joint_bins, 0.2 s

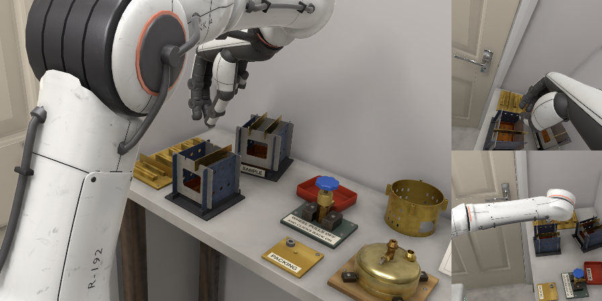R joints -14 16 82 22 81 -92, 588 311 172, -9 17 -98, 29 95 14, 7, tips 21 52 176, 34 80 178, 9 81 178, -14 57 92, -31 55 83. Torso joints 270. Base. Camera -27 -287 523, 67 59 -45, 68 -73 5

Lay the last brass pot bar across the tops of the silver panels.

120 117 144 133 95 166 13 128 128 128 128 128 128 128 128 128 128 128 128 129 128 129 128 128 128 128
